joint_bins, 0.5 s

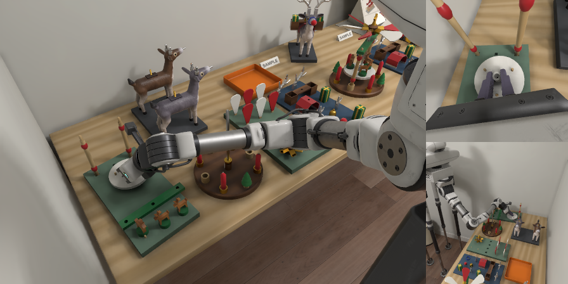R joints 12 54 -90 107 -163 74 58, 686 422 50, 59 42 -69, 58 -81 1, 16. Torso joints 671. Base. Camera 43 370 679, 71 -22 -67, -33 -94 -4

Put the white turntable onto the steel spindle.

156 145 130 156 175 111 82 0 128 128 128 128
